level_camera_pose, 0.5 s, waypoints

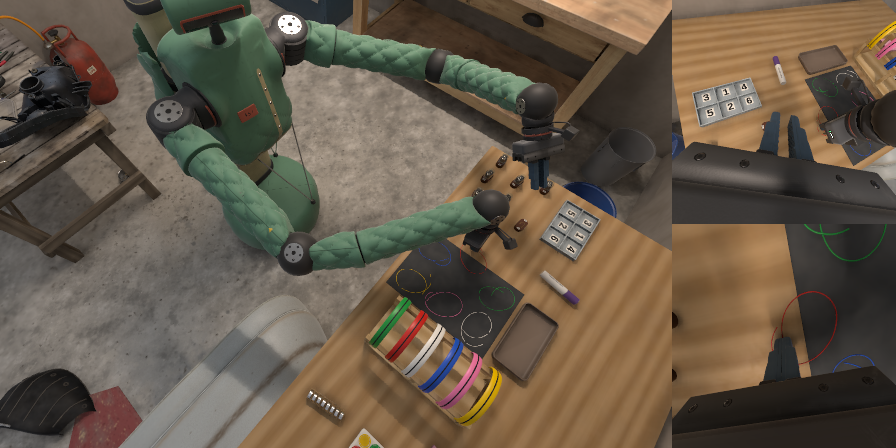R 399 965 373, 15 98 -13, -65 0 -76, 0. L 519 781 478, 21 69 -69, -96 3 -27, 13. Base. Camera 1779, -2 91 42, 100 2 0
R600741343515598487435500424000 L630695369521569431404503473013 B500500500

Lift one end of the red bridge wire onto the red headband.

R599737341518597484444497417000 L628697368521571433404503473013 B500499500
